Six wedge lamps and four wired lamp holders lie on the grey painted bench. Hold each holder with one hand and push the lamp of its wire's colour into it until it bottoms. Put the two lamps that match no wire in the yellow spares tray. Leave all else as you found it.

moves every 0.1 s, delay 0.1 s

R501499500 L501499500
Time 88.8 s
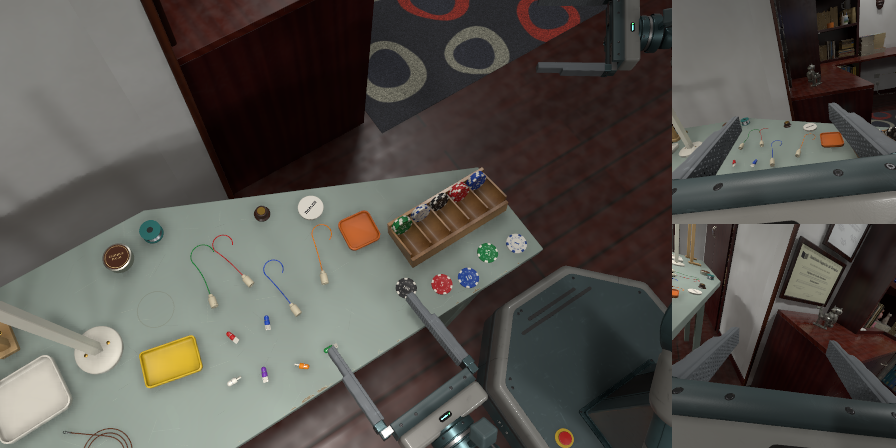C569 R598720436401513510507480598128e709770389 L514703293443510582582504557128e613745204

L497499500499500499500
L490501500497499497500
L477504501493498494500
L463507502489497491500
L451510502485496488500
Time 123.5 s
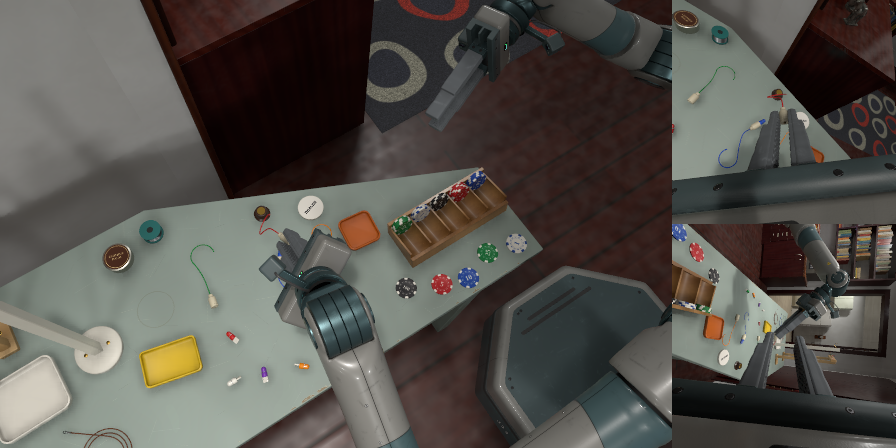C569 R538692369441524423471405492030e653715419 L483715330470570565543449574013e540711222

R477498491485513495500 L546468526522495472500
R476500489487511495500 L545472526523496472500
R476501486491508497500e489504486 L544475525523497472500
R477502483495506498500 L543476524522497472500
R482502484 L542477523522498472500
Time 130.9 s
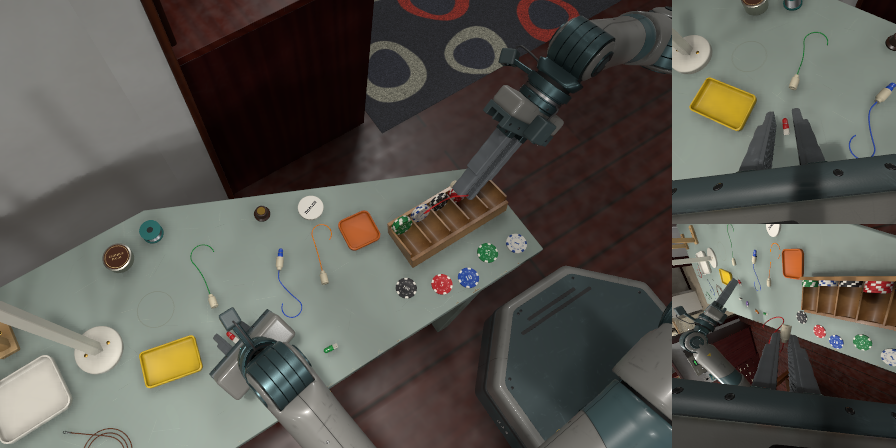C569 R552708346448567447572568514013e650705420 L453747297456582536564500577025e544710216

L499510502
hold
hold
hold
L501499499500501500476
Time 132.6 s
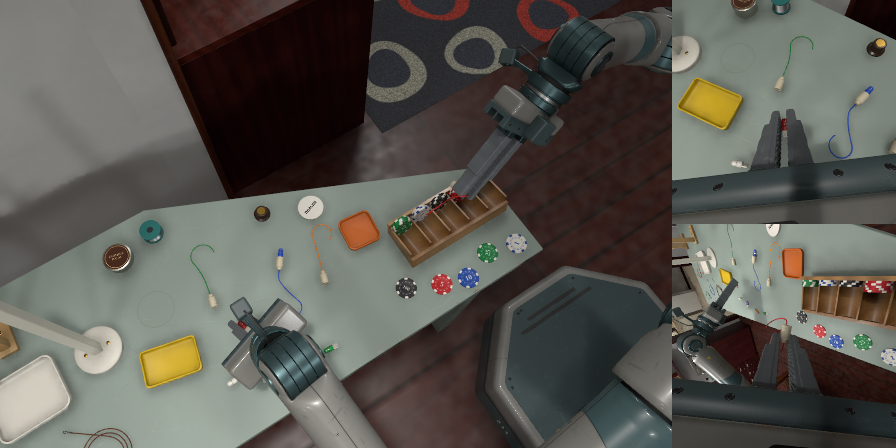C569 R552708346448567447573567514013e650705420 L460743302458583538563496578009e545710216

R501499500 L555474538504499491500e489488507
L557476539504500490500e488487507
L558478539505501488500e487485508
L560480540505503487500
L561481540505505486500
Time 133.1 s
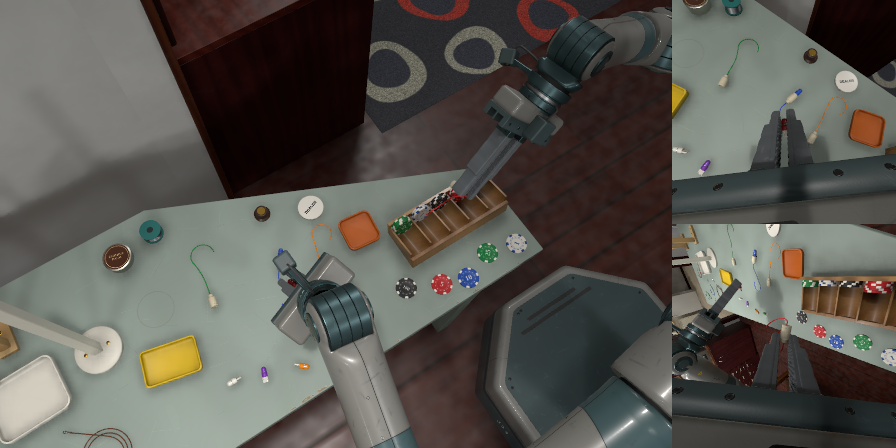C569 R552708346448567447572567514013e650705420 L483733318469585542560484578009e540705218

L562482540505507485500
L563483540506508483500
L564484539506509482500e484473512
L564484539506510481500
L564485538506512480500
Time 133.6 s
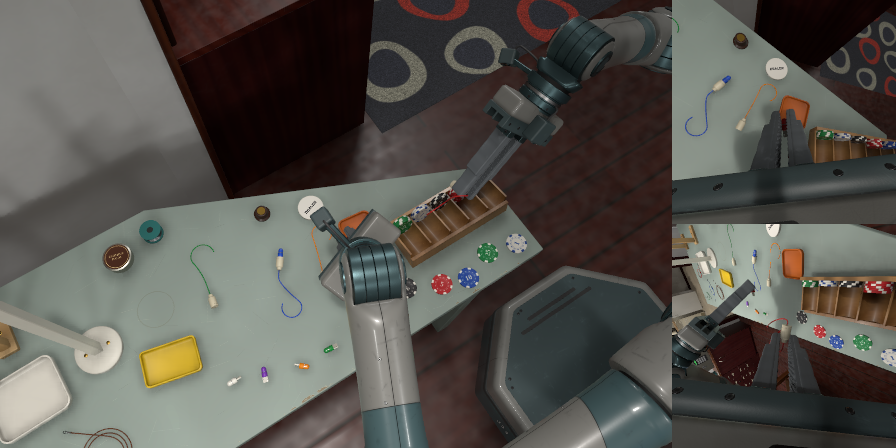C569 R552708346448567447573567514013e650705420 L508726336493586550562465570009e534696223

L563484538506512480500
L560484535505512481500
L555484531504510483500
L541486522504507487500
L527489514503504491500
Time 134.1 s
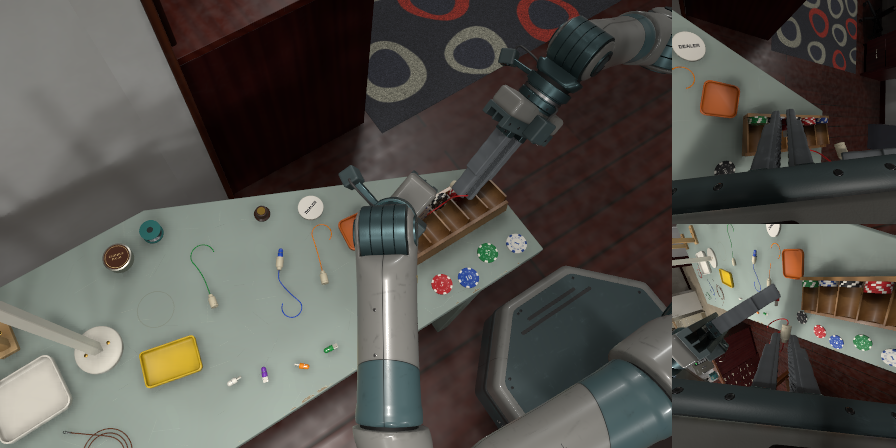C569 R552708346448567447572567514013e650705420 L533721351523581554560445558009e527679230

L514493507
L507496503501501498500
hold
hold
hold
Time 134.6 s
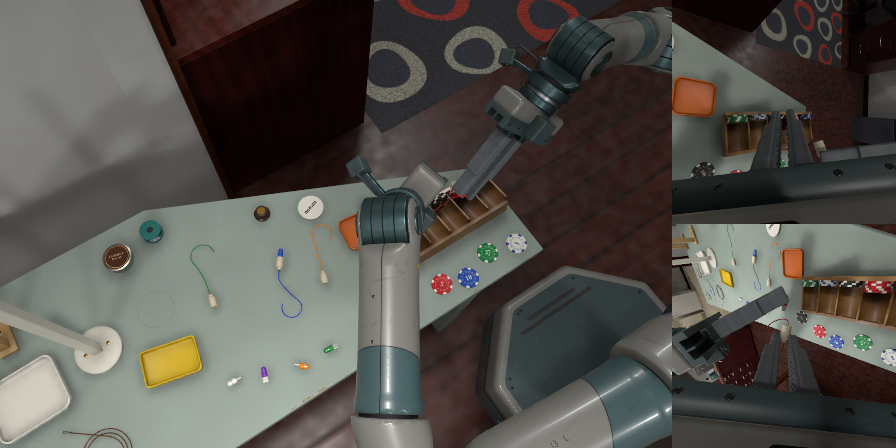C569 R552708346448567447573567514013e649705420 L538719353529578555558440555009e525673232

hold
L506495503498498500500
L511490507496496500500
L516486511493493499500
L519484512493492499500
L516486507494494499500
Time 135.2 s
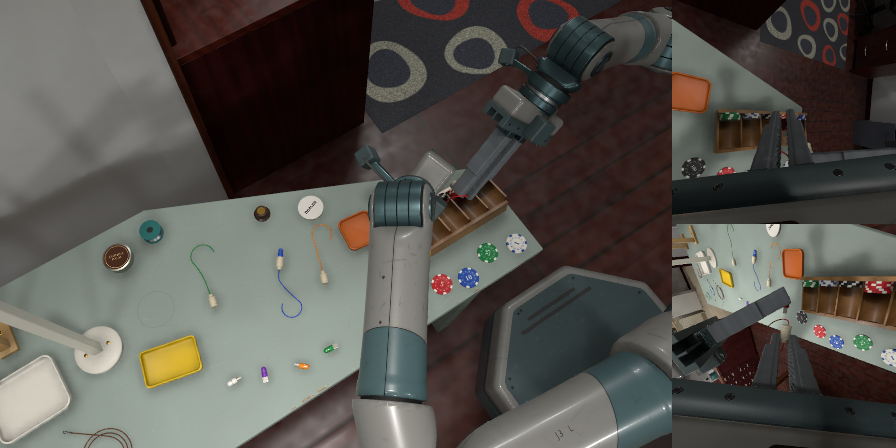C569 R552708346448567447573567514013e650705420 L541716356527581552555443561009e524664235

L512490502497496499500
L508494496
L506495494
L505496494
L505496495499501501500
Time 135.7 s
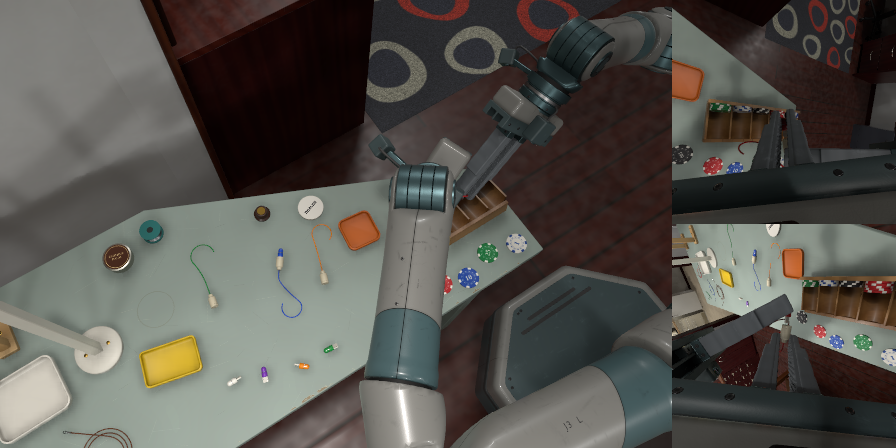C569 R552708346448567447573567514013e649705420 L545712356525583550551444566009e524657238

L504497496496503504500e499487506
L504498496493505508500e498474515
L504498496492506510500e499466519
L505498497492505509500e500466519
L505497496494504507500
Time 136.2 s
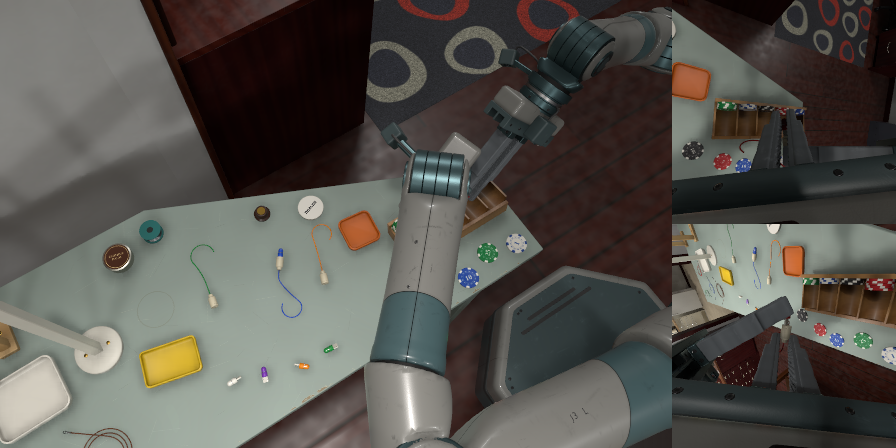C569 R552708345449566446572567514013e650705420 L545712355520588544559454567009e523651241

L505497495495503505500
L505496493498501500500
L507496492501499496500
L507496493502499494500
hold
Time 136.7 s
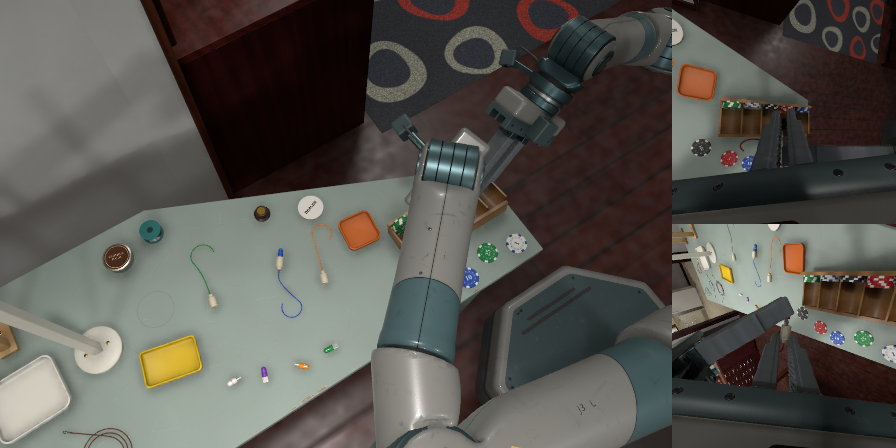C569 R553707344449566445572568514013e649705420 L546711354517589541561458567009e524646243

hold
hold
L503500500499501499500
L500502504
L498502505500501499500
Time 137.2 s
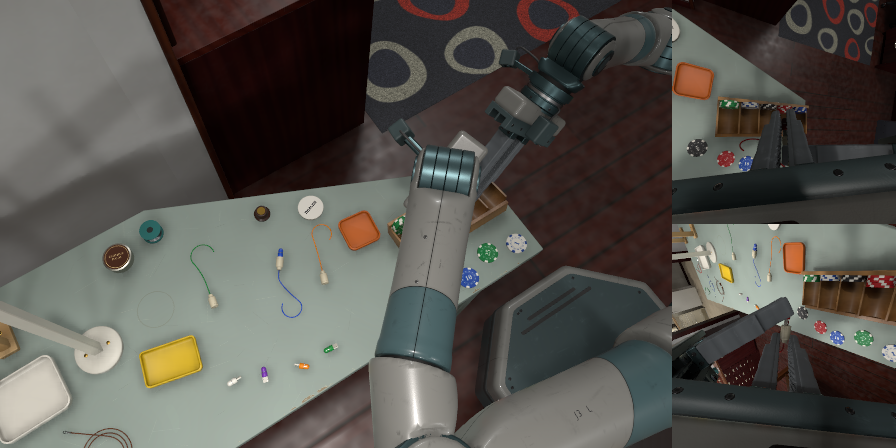C569 R552707344449566445572567514013e649705420 L546712355518589543560455567009e524648241

L498502505500501500500
hold
L501500502
hold
hold
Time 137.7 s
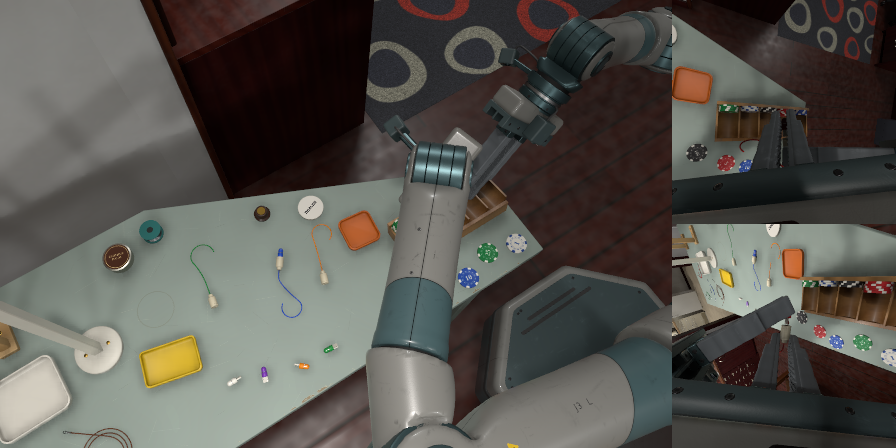C569 R552708346448567447572568514013e649705420 L545713356519589542560455566009e523646243

hold
L502499499500500501500
L502499499499501502500
L503498497
L504497497498501502500
L504497496497501503500
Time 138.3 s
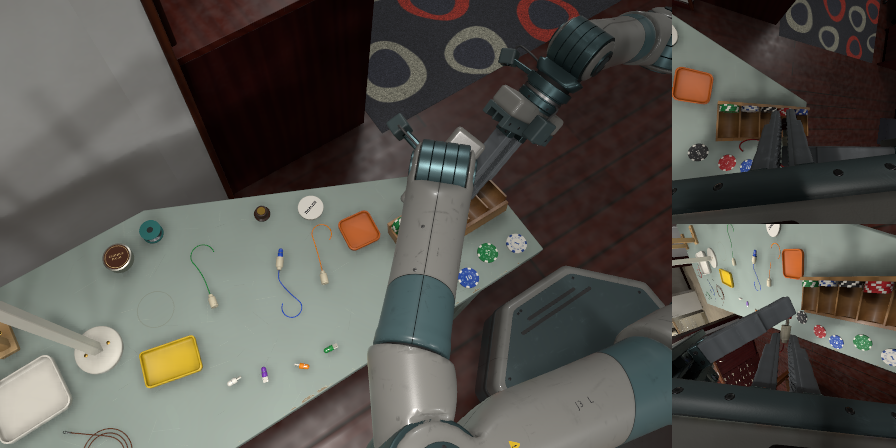C569 R552708346448567447572568514013e649705420 L545713356518589541562457566009e523645244

L503497496496502504500
L504498496496502504500
L504498496497502503500
L504498495499501500500
L505497495501499497500
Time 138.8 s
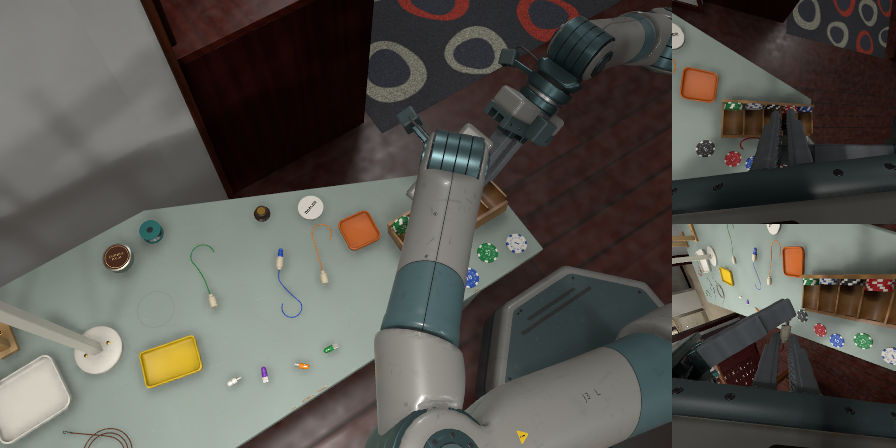C569 R552708345448566446572568514013e649705420 L546712355514592537565463566009e524640246

L505497494502498495500
L505497494502498495500
L505497495501498496500
hold
hold
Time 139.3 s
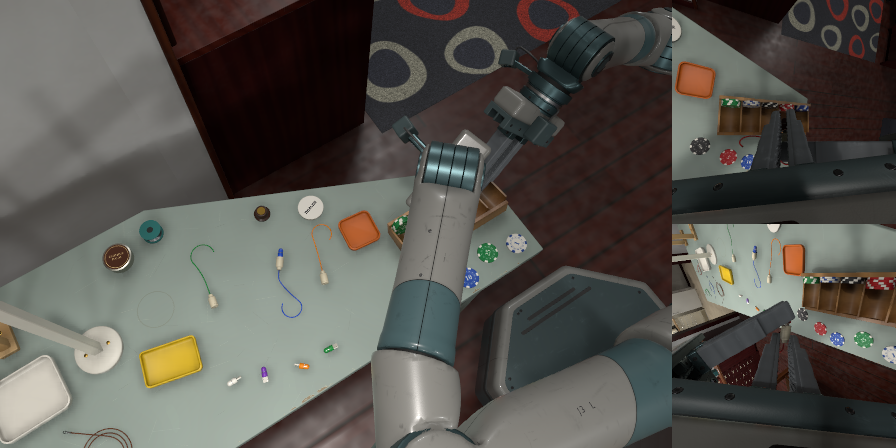C569 R552707344449566445573567514013e649705420 L547712354517590541561458567009e524646243

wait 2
L504497496
L505497494499501498500
L507496493498503497500
L508496491497504495500
L507496492496500497500
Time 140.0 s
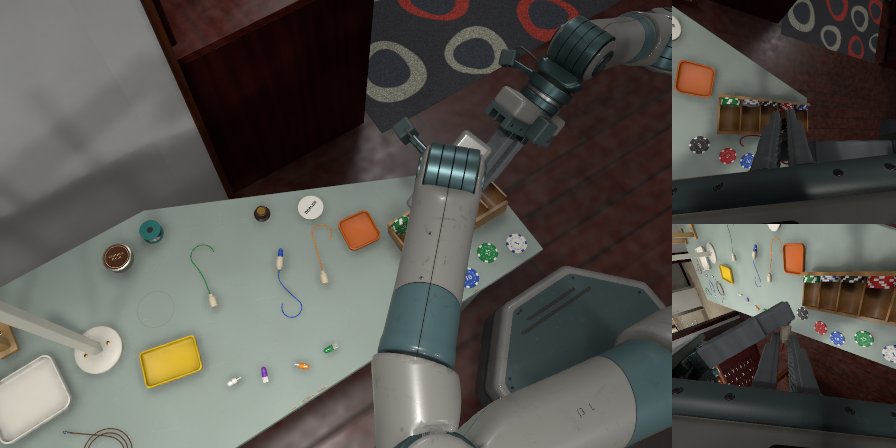C569 R552707344449566445572568514013e649705420 L547711353518590541561457567009e524646242

L505497494497495500500
L505497495500496503500
L505496496504501503500
L505497496503503500500
L504498496499503497500
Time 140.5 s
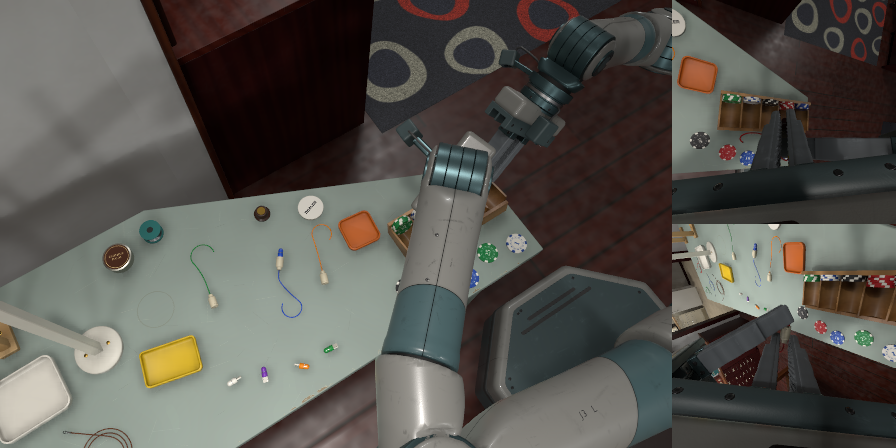C569 R553707344449566445572568514013e649705420 L547711353515590541560458569009e524647241

L502500500
L501501504498502498500
L500502506500502500500
L499501505
hold
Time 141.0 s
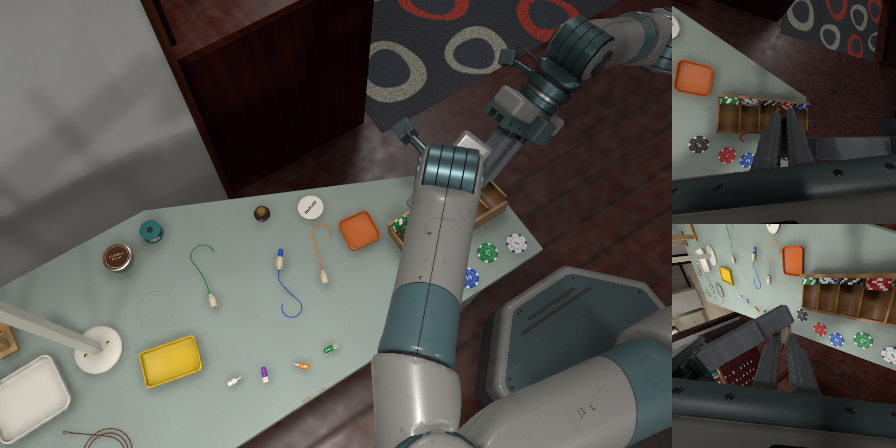C569 R552708345448566446573567514013e649705420 L547711354518589541561457567009e524646242

L500500501501500500500
hold
hold
hold
R502498499500500500510
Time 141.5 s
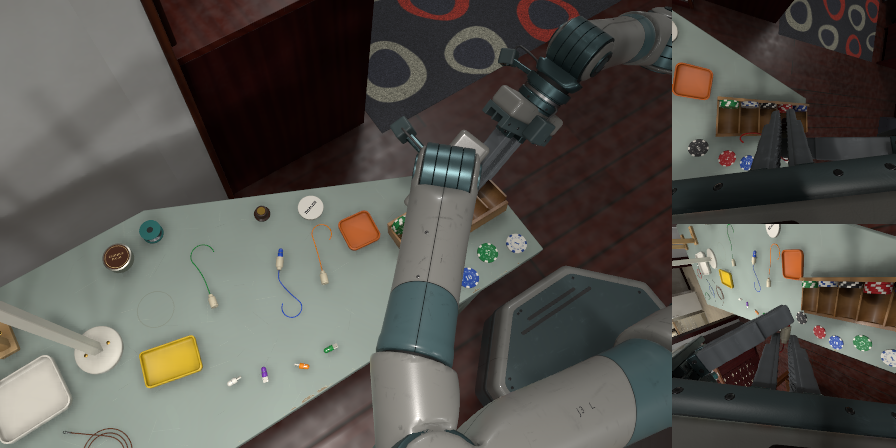C569 R551708346448567447573567514013e649705420 L547712354518589542561457566009e524646242

R502498499500500500509
hold
hold
R504496498
R509492497
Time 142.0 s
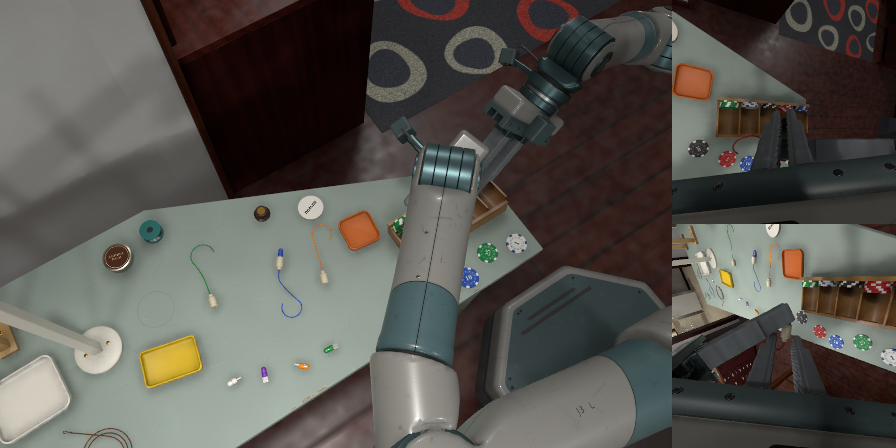C569 R552708346448567447573567514022e649705420 L546712355518589542561457566009e524646242

R513487495 L498499498501500502500
R516485494 L491499495503499504500
R514487495 L479499489505499507500
R509491496 L466500482508499510500
L457500478510499513500e506595469
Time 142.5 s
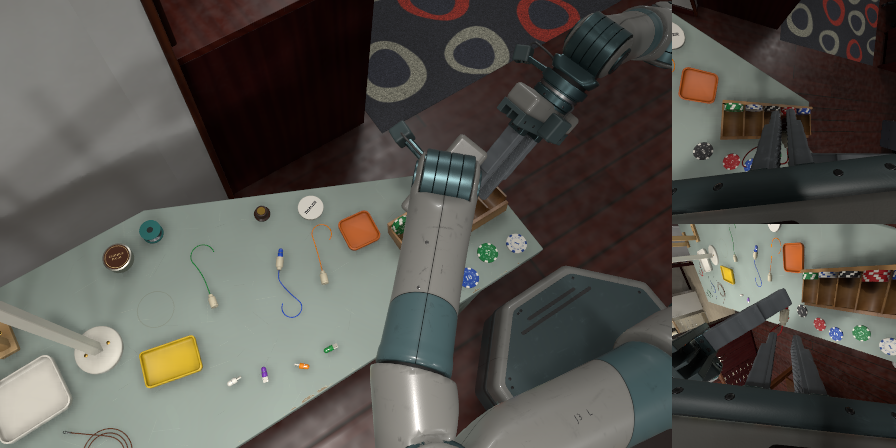C569 R556704344448567447573567514022e650703422 L543712353515588544563457565009e524651239

L450500476512499516500e514607471
L445501473512498518500e522602476
L440501470511497519500e528591480
L437502467509497519500e530577484
L435505466506496517500e528558487
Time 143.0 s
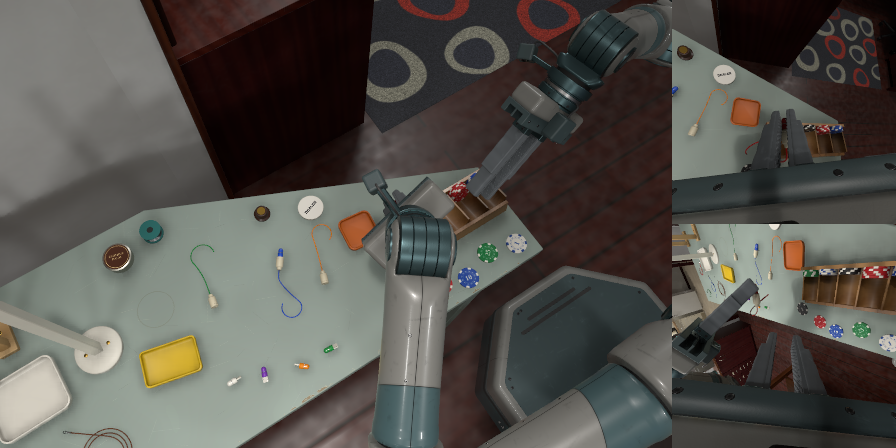C569 R557703344448567447573567514022e650702422 L522712343496581559571461558009e531694227

L434508466503496516500
L434510467500495514500
L434512468497495513500
L434515470494494512500
L434519472491494511500
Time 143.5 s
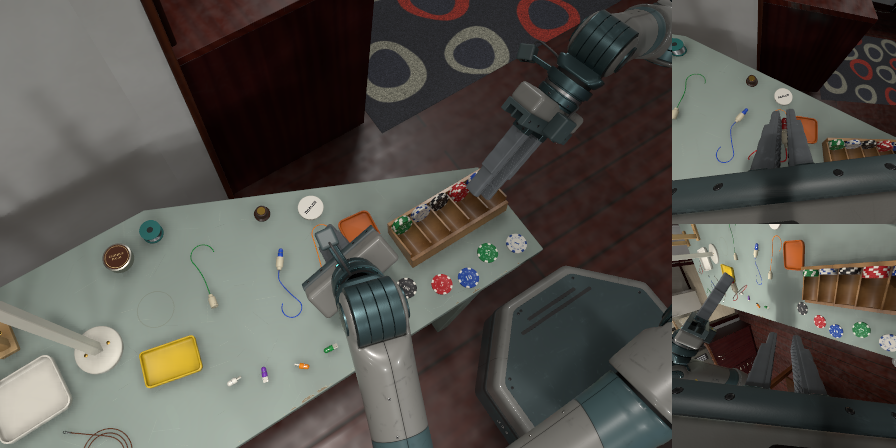C569 R557703344448567447573567514022e650702422 L495716329476575562575474560009e540712223

L436526477488495510500
L439532482486495508500e488475500
L446540491487496507500
L454545500489497506500
L464548508493498504500
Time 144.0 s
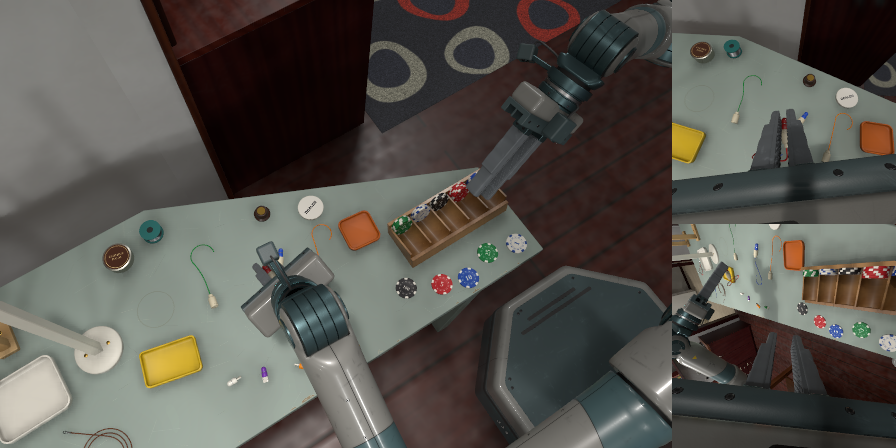C569 R557703344448567447573567514022e650702422 L468728320463580548573493568009e537706223

L473548513496499503500
L481541513
L488532512
L492520508
L496511505500500501512
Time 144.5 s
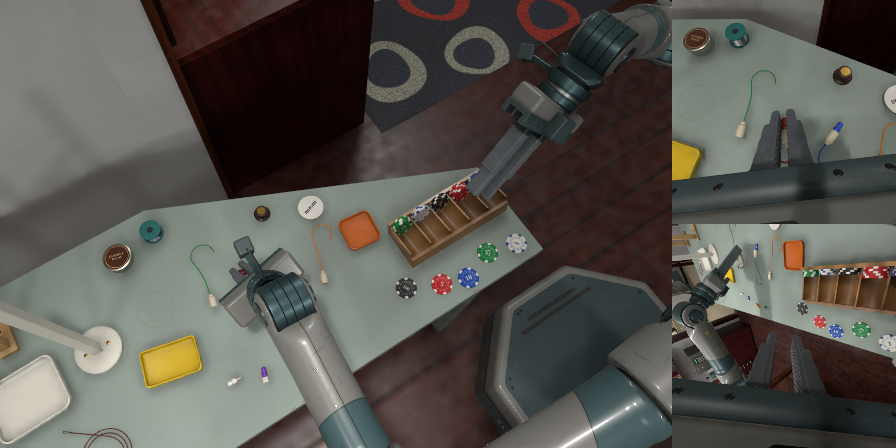C569 R557703344448567447573567514022e650702422 L457747325460582542572500569009e532700227

L498505502e496493503
Le497495502
L501499500
hold
hold
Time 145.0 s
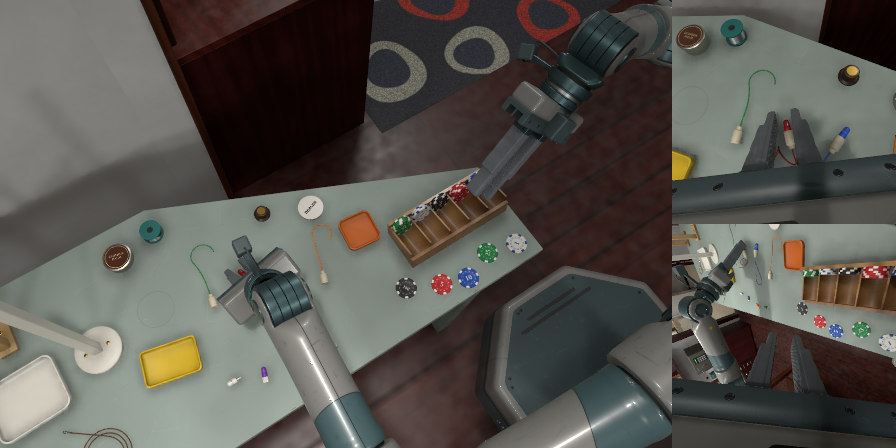C569 R557703344448567447573567514022e650702422 L455751326460581542572500569021e531699228

hold
hold
hold
hold
hold
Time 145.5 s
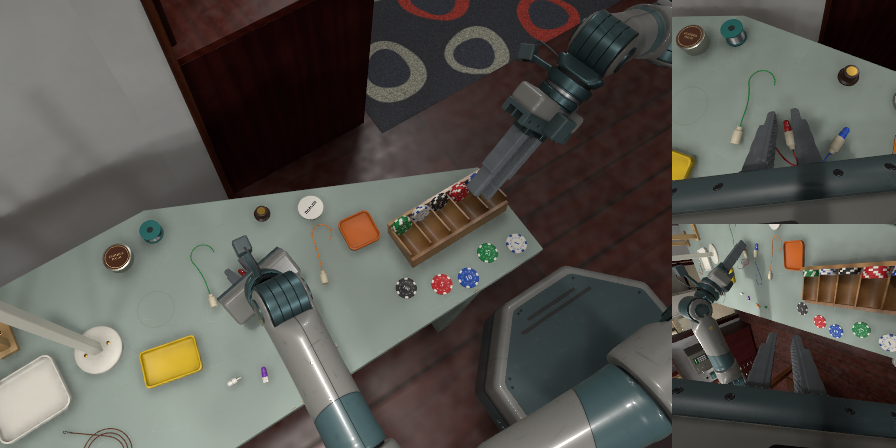C569 R557703344448567447573567514022e650702422 L455751326459581542572500569021e531699228

hold
hold
hold
hold
L503494498
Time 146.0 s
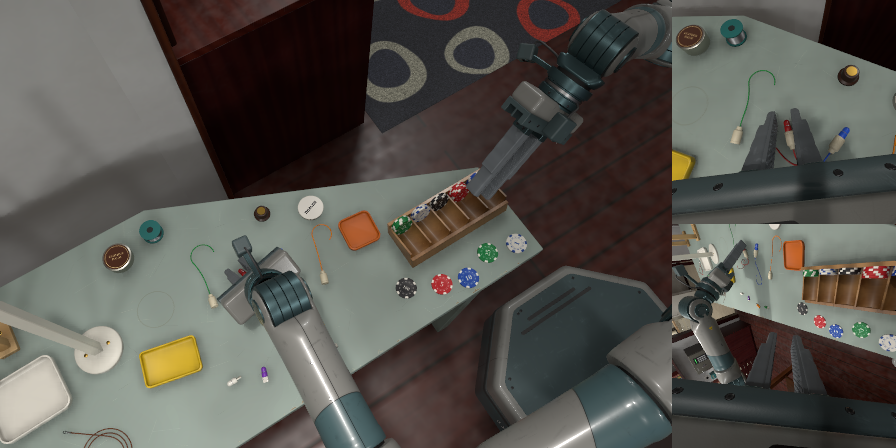C569 R557703344448567447573567514022e650702422 L455751326459581542572500569021e531699228

L503488497
L502477492502503501500
L499467486504506502500
L493463476506511504500
L487467467508515505509
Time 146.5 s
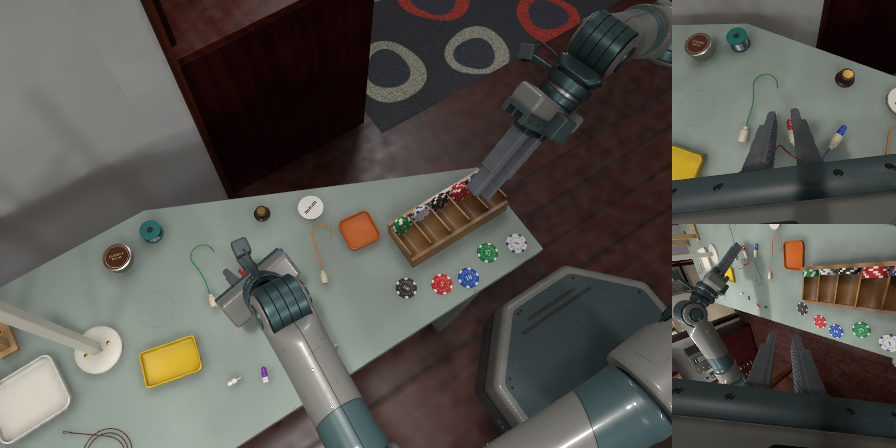C569 R557703344448567447573567514022e650702422 L455745324460580544574500567021e533700226

L482485462509518507500
L481504462509518507500
L485516469508515506500
L491517479506511505500
L496511489
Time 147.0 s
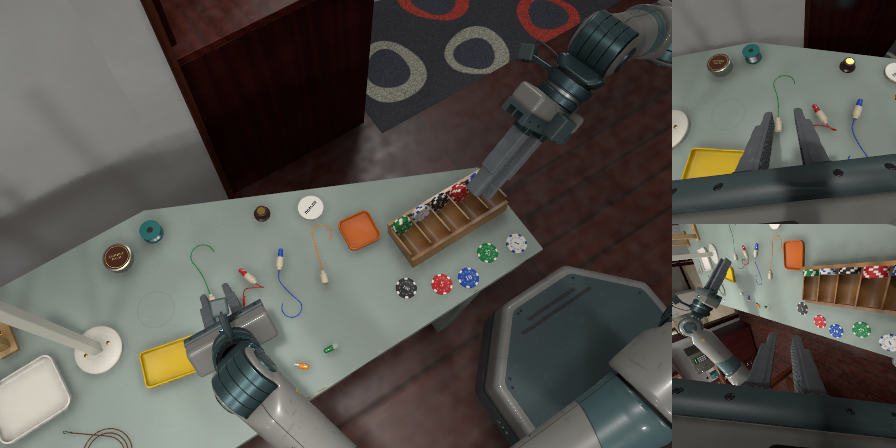C569 R557703343448567447573567514022e650702422 L448740310467571562588499548030e540712222

R502499500
hold
hold
hold
L500504501500501500500
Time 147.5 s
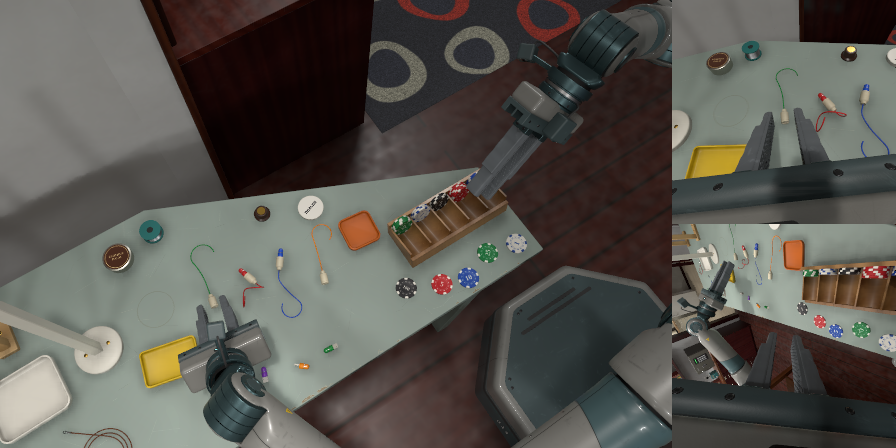C569 R557703344448567447573567514022e650702422 L447743307468568566590500543030e542715222

L499508503
L498513505
L498515506500501500500
L499514506
L499510504500501500500
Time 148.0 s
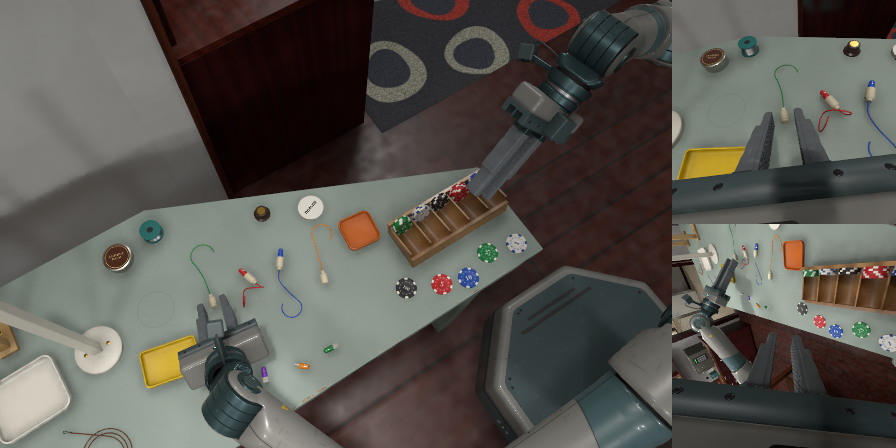C569 R557703344448567447573567514022e650702422 L446748309469568567591500542030e541716224

hold
L501501501
hold
L501499500500500500470
hold
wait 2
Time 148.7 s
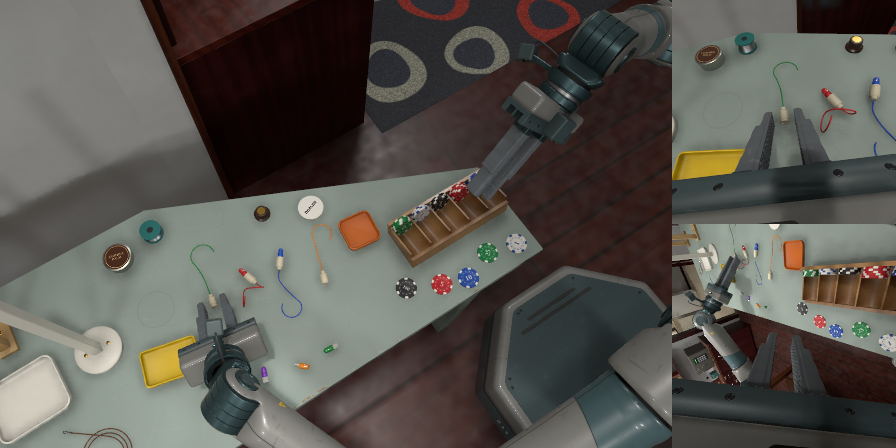C569 R557703344448567447573567514022e650702422 L446751310470568567591500541030e540716225

hold
hold
hold
hold
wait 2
R502498501503498503508 L503494498
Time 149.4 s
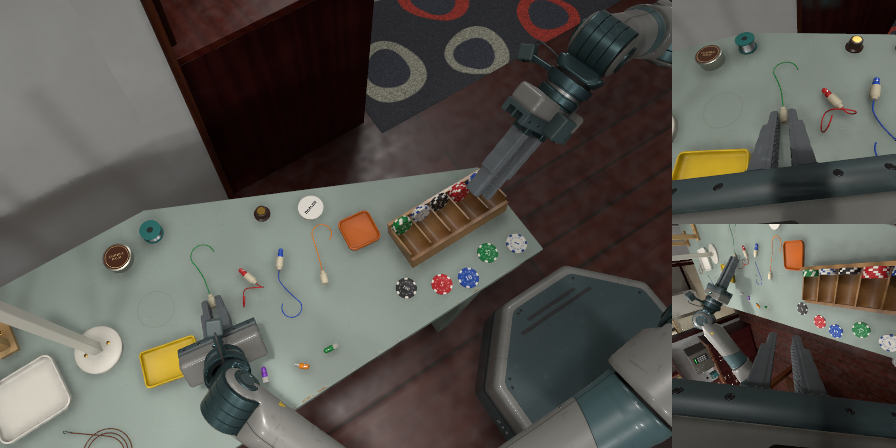C569 R557703344448567447573567514022e650702422 L446751310470568567591500541013e540716225

R502497503507497505500 L504489497500499499500
R503495507513494510500 L508477498501497497500
R504493510518492514500 L512466500501495493500
R505492513522490517500 L518455504502492488500
R505491514525489518500 L524449509503489484500
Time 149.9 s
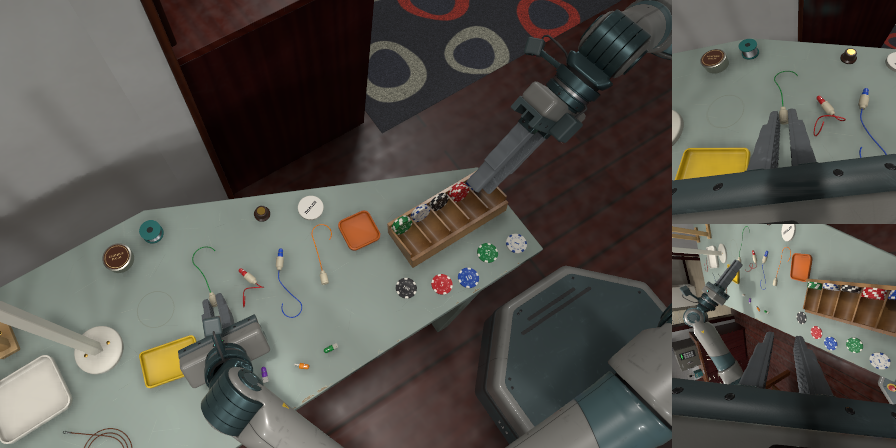C569 R557701346443568454562572530030e651700424 L448743310471569566589495545013e541714223

R504491514526489519500 L531450513504487481500
R504490514526489519500 L537454516504487480500
R503490513526489519500 L543459518505487479500
R502489514526489519500 L547461520505487479500
R500490514526489519500 L550463521505487479500
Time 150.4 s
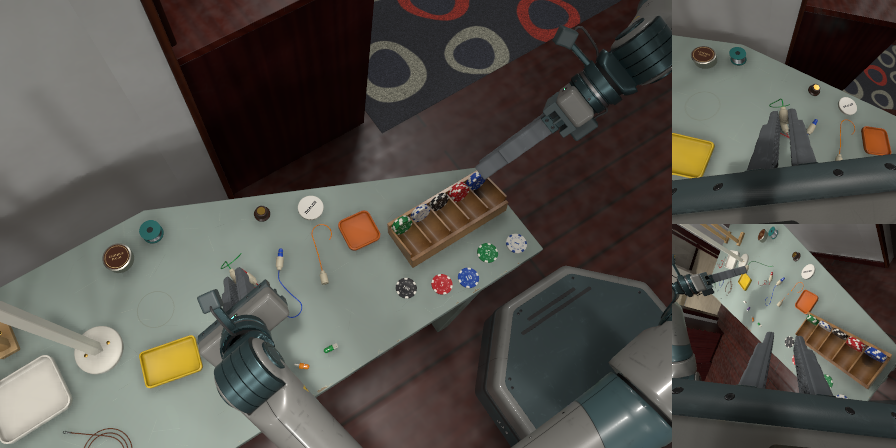C569 R558698352431565469534568565030e655692430 L462724316477572565574469560013e538707222

R499490515526488519500 L551463521504487479500
R498490514526488519500e513495510 L551464521504487479500
R496491514526489519500 L551466522504487479500
R494492513526489519500 L551468525505487480500
R492493511526489519500 L552471527505487480500
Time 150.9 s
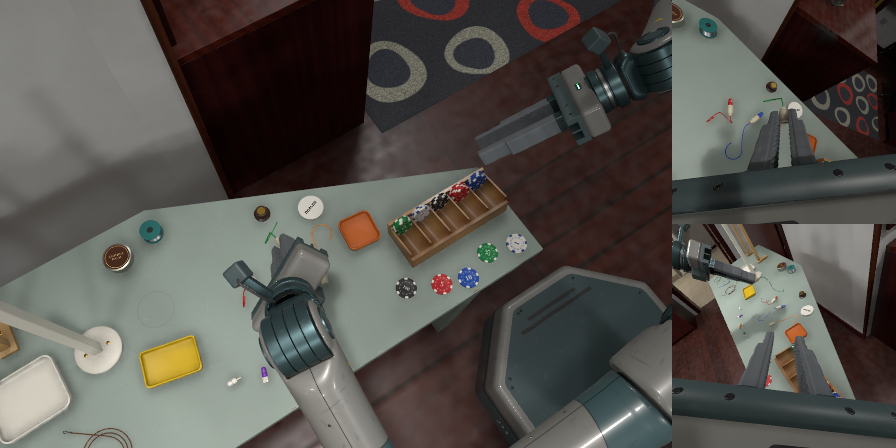C569 R557694358418553478505544590030e661688435 L482709325486573566548446570013e537703222

R491493510526489519500 L552473529505487479500
R490494509526488519500 L552475530504487479500
R489495508526488520500 L552476531504487479500
R488496508525488520500e512509505 L552478532504487480500
R488497505525489520500e510513503 L552479534505487480500
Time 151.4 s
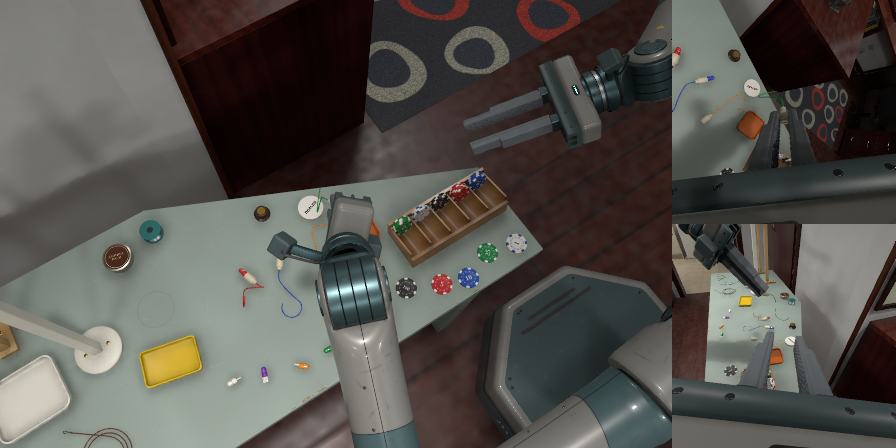C569 R552692363409536481481505598030e666687438 L503699338493572569515433572013e533696224

R488498504526489519500e509511503 L551480534505487479500
R488499502526489519500 L550481534505487480500
R487499502526489519500 L548482532505488481500
R488500501526488520500 L539485526504490484500
R488500501525489519500 L529489519503493488500
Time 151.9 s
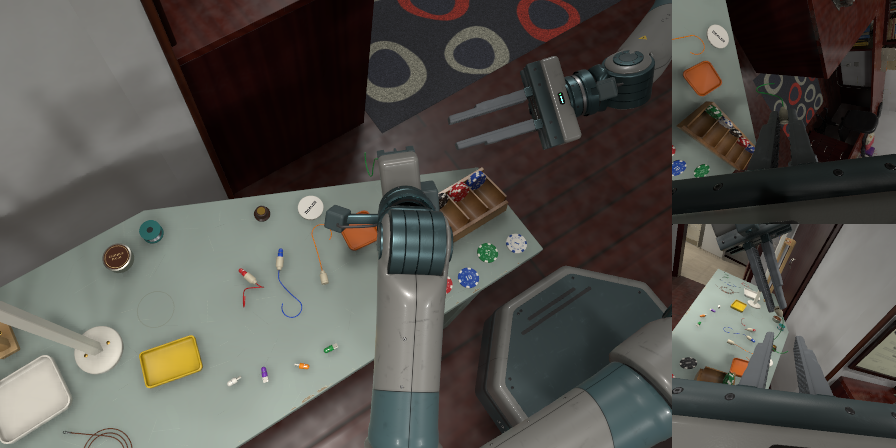C569 R545692364405517475470462588030e670691440 L524691353499569573482428567013e528684227

R487500500524489518500 L517493510
R484499498521491516500
R480500495516493512500e487500493
R477500492510496507500e481498490
R479499491e481497490
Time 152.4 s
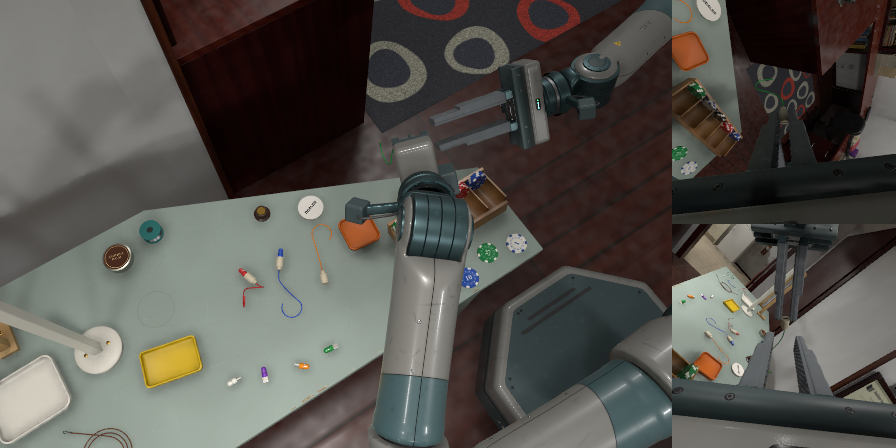C569 R538692364406504465472431567030e670693439 L529689356501567574473429565013e527678229

R484499492e484498491
R491499496500500501500e490499494
Re495500497
L502499500
hold
